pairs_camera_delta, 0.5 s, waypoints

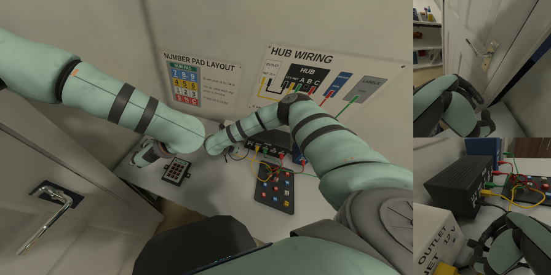R 124 40 717, 4 -12 99, 87 49 3, 2, tips 15 28 90, 15 47 92, 5 38 52. L -199 35 410, -55 -17 82, 55 -81 20, 5, tips 14 -27 90, 15 -52 92, 5 -36 62. Base. Head -15 47. Camera 621, 2 -63 -78

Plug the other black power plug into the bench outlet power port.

R: position x=+2 y=-7 z=+10 rotation rx=-0.1 ry=-0.7 rz=-0.9 grip=-2 thumb thumb_x=+1 thumb_y=+6 thumb_z=-3 index index_x=+1 index_y=-7 index_z=-4 middle middle_x=+0 middle_y=-1 middle_z=+1 | L: position x=+0 y=+0 z=+0 grip=+1 thumb thumb_x=+0 thumb_y=+0 thumb_z=+0 index index_x=+0 index_y=-1 index_z=+2 middle middle_x=+0 middle_y=+0 middle_z=-1 | base forward=+0 left=+0 turn_left=+0.1
